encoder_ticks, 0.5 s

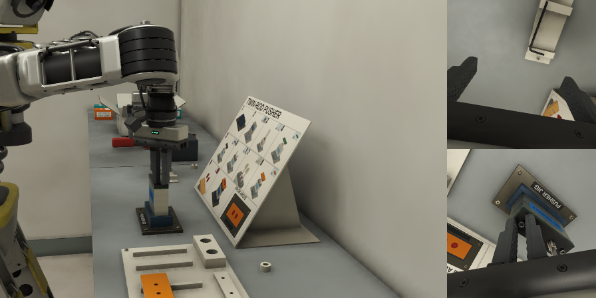R joints 105 36 -109 121 -85 75 30, 355 -110 116, 0 0 -100, -78 62 0, 12. L joints 105 63 -105 118 -85 85 -36, 383 256 142, 0 0 -100, 100 0 0, 110. Torso joints 433. Base. Camera 193 -1206 436, 26 94 -22, 97 -26 3
3246,2460,802,3420,1086,2900,2390,12,3243,2762,854,3394,1085,3021,1642,110,433,0,0,2048

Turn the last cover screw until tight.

3227,2466,825,3419,1079,2916,1694,12,3243,2762,854,3394,1085,3021,1642,110,433,0,0,2048
